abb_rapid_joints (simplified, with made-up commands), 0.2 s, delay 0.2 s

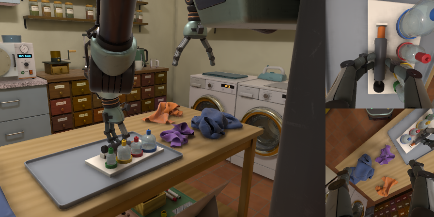R joints 61 -22 47 -11 -110 -74, 642 -28 342, 0 0 -100, 0 100 0, 126, tips 0 -75 146, 12 74 147, -12 74 147. L joints 31 6 51 14 -80 35, 581 264 50, 5 -15 -99, -77 -64 6, 20, tips 0 20 145, 12 -16 147, -12 -18 146. Torso joints 886. Base. Camera -309 260 429, 95 -17 -27, -17 -99 2
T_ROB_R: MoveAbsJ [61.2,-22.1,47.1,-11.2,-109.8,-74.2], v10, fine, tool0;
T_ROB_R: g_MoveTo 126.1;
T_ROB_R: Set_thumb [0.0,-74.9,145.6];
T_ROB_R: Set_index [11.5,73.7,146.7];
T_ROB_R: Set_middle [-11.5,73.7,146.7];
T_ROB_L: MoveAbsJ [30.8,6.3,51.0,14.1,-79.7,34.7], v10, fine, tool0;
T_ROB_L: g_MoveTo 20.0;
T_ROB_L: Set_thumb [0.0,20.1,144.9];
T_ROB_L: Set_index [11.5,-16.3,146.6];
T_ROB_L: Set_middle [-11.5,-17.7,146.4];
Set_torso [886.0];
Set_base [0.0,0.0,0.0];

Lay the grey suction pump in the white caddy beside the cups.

T_ROB_R: MoveAbsJ [61.1,-22.1,47.3,-11.2,-109.9,-74.3], v10, fine, tool0;
T_ROB_R: Set_index [11.5,73.6,146.8];
T_ROB_R: Set_middle [-11.5,73.6,146.8];
T_ROB_L: MoveAbsJ [27.9,8.1,54.6,19.9,-78.0,33.0], v150, fine, tool0;
T_ROB_L: g_MoveTo 4.3;
T_ROB_L: Set_thumb [0.0,-1.0,135.8];
T_ROB_L: Set_index [11.5,0.4,140.0];
T_ROB_L: Set_middle [-11.5,-0.8,139.4];
Set_base [0.1,0.0,0.0];
